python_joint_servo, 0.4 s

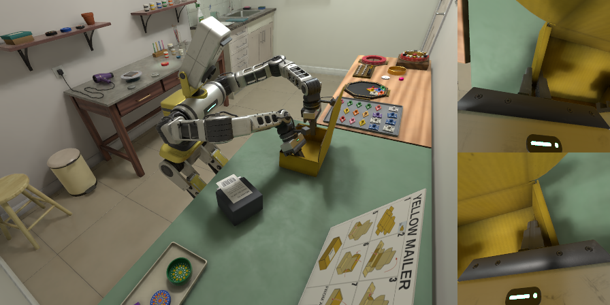R joints 111 14 -114 90 72 -76 85, 564 -74 25, 58 -23 -78, -15 -97 17, 0. L joints 109 28 -104 79 100 -82 47, 548 137 50, 17 -1 -98, -5 -100 0, 9. Torso joints 237. Base. Camera 680 -802 672, -42 66 -62, 88 47 -10
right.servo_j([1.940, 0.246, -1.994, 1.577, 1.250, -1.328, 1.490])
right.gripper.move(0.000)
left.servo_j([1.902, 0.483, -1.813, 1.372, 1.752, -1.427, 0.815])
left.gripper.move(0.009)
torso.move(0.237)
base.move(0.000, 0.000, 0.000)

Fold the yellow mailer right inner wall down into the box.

right.servo_j([1.935, 0.233, -1.993, 1.571, 1.248, -1.333, 1.504])
left.servo_j([1.900, 0.490, -1.819, 1.372, 1.744, -1.424, 0.825])
left.gripper.move(0.000)
torso.move(0.235)
